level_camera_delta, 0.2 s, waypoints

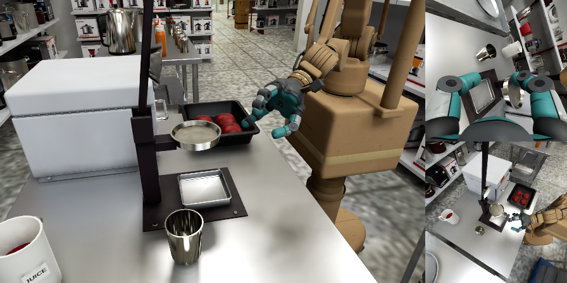R 116 297 604, -67 44 -60, -74 -39 54, 95, tips 0 -39 120, 33 19 120, -84 48 107. Camera 539, 0 50 86, 100 0 0

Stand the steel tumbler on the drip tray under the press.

R507522449515493509501i500500500m500500500
